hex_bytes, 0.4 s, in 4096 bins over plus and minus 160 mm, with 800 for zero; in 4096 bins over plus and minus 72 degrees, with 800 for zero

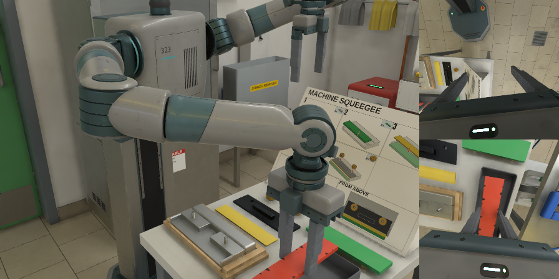R 153 498 589, -1 100 1, 64 1 -77, 47. L 280 284 1145, 0 100 0, 66 0 75, 128. Base. Camera 579, -1 39 92, 100 2 0

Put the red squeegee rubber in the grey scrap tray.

803820855808806816B5D8057FF7FE800800800000800800800
